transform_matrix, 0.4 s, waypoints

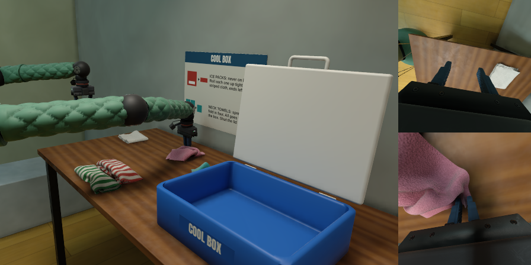R 1053 -315 15, 7 0 -100, 14 99 1, 13. L 760 190 192, 0 0 -100, 98 -17 0, 61. Camera -76 -1317 525, 74 61 -27, 64 -77 3
right matrix: -0.988 0.137 0.068 1.053 0.137 0.990 -0.004 -0.315 -0.068 0.006 -0.998 0.015; gripper: 0.013
left matrix: 0.175 0.985 -0.003 0.760 0.985 -0.175 -0.001 0.190 -0.001 -0.003 -1.000 0.192; gripper: 0.061

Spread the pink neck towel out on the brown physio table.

right matrix: -0.987 0.143 0.072 1.052 0.143 0.990 0.003 -0.320 -0.070 0.013 -0.997 0.012; gripper: 0.006
left matrix: 0.175 0.985 -0.003 0.759 0.985 -0.175 0.000 0.189 -0.001 -0.003 -1.000 0.192
